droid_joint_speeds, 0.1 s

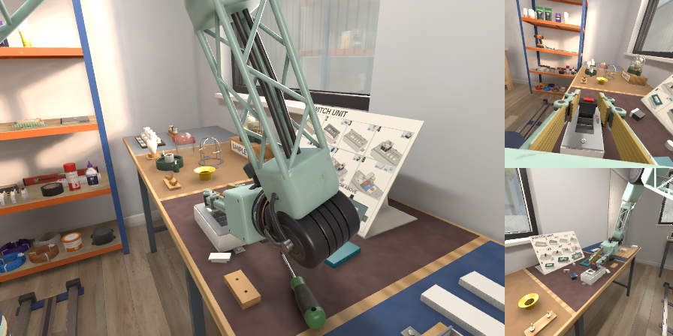R joints 37 54 105 52 89 17, 645 -127 109, 1 97 -24, 100 -1 0, 46. Torso joints 92. Base. Camera 412 -710 390, 45 83 -33, 87 -48 -3

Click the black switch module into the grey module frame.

[0.01, 0.08, -0.02, 0.02, 0.05, -0.06, 0.86, 0.000, 0.000, 0.000, 0.00]
